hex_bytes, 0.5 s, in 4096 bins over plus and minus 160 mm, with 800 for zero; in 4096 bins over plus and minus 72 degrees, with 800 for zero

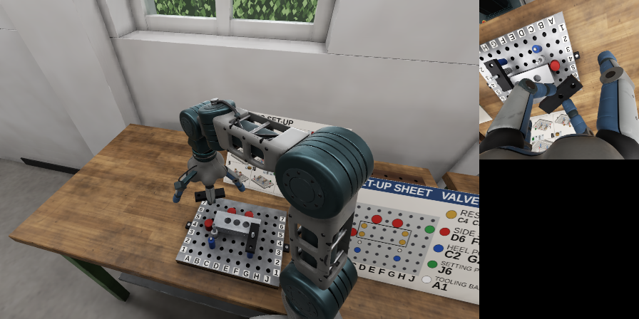R -90 525 414, -2 100 2, -22 -3 98, 22, tips 0 -20 157, 99 0 155, 0 21 157, -99 0 155. Base. Head 14 43. Camera 1553, 0 68 73, 100 0 0

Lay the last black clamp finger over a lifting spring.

7F662983D8127FC483F488007F780E8008008008007F37F9800800800800800800800800
